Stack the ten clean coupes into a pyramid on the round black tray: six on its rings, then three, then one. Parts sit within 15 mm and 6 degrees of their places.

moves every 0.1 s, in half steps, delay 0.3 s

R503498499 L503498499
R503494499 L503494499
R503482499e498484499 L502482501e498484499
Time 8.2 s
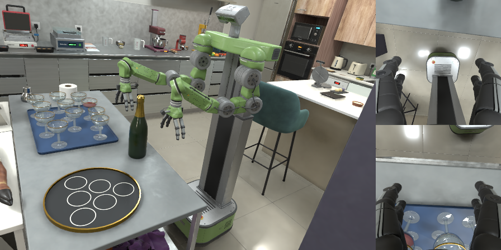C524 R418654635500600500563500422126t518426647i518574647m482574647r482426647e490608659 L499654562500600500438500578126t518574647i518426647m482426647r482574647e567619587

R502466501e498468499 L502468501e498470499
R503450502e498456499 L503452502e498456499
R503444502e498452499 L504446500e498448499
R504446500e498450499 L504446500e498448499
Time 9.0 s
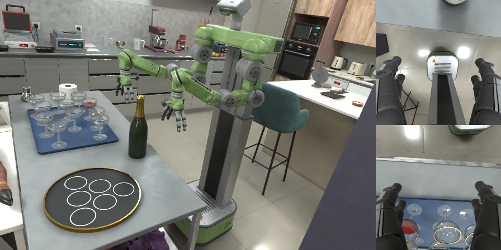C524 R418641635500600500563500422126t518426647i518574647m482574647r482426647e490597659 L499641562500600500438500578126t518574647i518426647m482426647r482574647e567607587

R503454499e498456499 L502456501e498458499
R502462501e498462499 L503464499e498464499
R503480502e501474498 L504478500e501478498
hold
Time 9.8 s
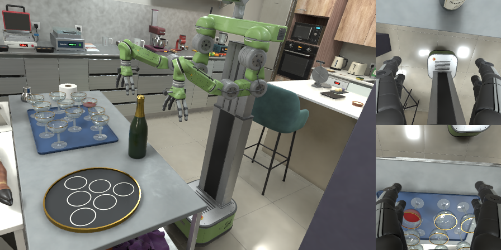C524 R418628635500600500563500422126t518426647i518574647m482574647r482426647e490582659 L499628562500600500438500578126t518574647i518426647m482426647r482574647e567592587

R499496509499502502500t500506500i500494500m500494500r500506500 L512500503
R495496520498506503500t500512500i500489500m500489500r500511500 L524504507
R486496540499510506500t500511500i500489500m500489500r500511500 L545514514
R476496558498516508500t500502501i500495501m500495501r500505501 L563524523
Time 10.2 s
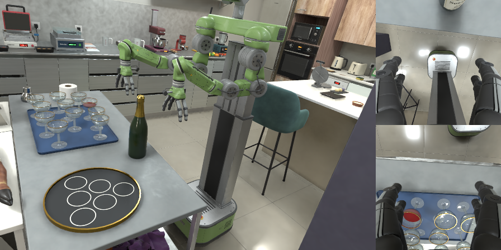C524 R418628635500600500562500422126t518426647i518573647m482573647r482427647e490582659 L499628562500600500438500578126t518574647i518426647m482426647r482574647e567593587

R470496573497520510500t500513502i500478503m500478503r500522503 L581536528
R465496584497522510500t500499499i500498499m500498499r500502499 L590544531
R463494587497522512500t500499498i500502498m500502498r500498498 L597554533
R462494586497524512500t500500499i500499499m500499499r500501499 L598558531
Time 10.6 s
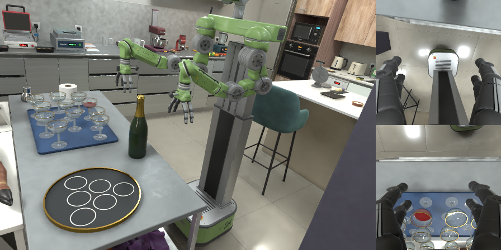C524 R414628644496600498555501417109t518437648i518562648m482562648r482438648e490583662 L509631565500600500438500578126t518574647i518426647m482426647r482574647e575595590

R461496584497524512500t500500499i500504499m500504499r500496499 L594560529
R461496584497522512500 L593564531
R463494580497522512500i500505499m500505499r500495499 L590566531
R465494581497522512500 L590566531
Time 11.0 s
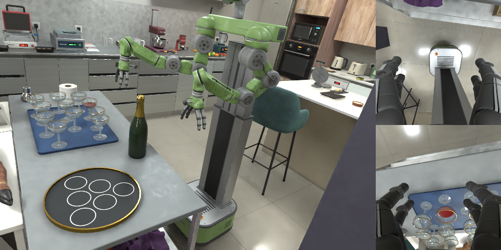C524 R406627662488599497541502409099t518441647i518556647m482556647r482444647e487586668 L528642572499600500438500578126t518574647i518426647m482426647r482574647e594604596

R465494581497522512500 L590566529
R466496579497522512500 L590568529
R467494578497522512500 L587568529
R467496578497522512500 L587570529
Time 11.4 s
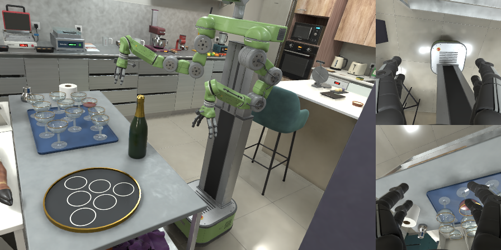C524 R397626678480598497526503403104t518439646i518560647m482560647r482440647e484588675 L546655578500600500438500578126t518574647i518426647m482426647r482574647e614611604

R465494577497520512500 L585570528
R466496575497520510500 L585570528
R471494566497518510500e484484528 L574562524
R478496554499516509500 L562552520
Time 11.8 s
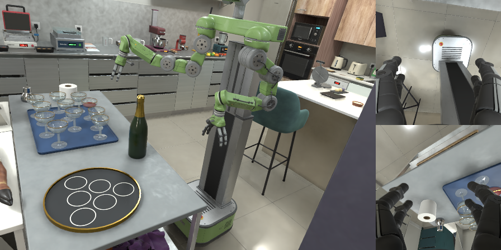C524 R389626695472596499511502401105t518439646i518560647m482560647r482440647e480588681 L563670584500600500438500578126t518574647i518426647m482426647r482574647e633610612

R485496538500510507500 L545536514
R491498523500506504500 L530524508
R495496509 L513512501
L505504499
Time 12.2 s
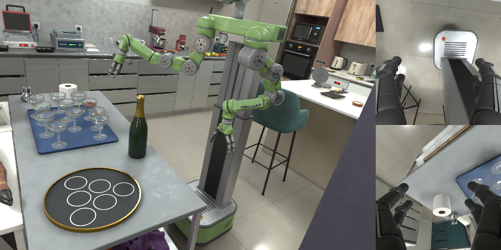C524 R383626708467594500499500400105t518439646i518560647m482560647r482440647e476586687 L577682589500600500437500578126t518574647i518426647m482426647r482574647e645604620

hold
hold
hold
hold
